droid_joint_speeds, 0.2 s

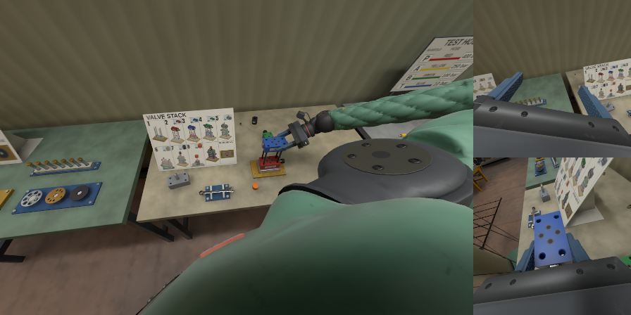R joints 58 111 -99 132 -23 29 -106, 391 -460 201, 39 75 -54, 88 -47 -1, 54. L joints 12 54 16 135 -107 63 -15, 636 371 528, 80 -52 -30, -60 -72 -34, 110. Torso joints 789. Base. Head -35 54. Camera 116 -44 738, 48 -34 -81, -57 -82 0

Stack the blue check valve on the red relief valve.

[0.02, -0.04, -0.08, -0.03, 0.02, -0.03, -0.07, 0.60, 0.01, 0.00, -0.01, 0.00, 0.00, 0.00, 0.01, 0.00, -0.001, 0.000, 0.000, 0.00, 0.00, 0.00]
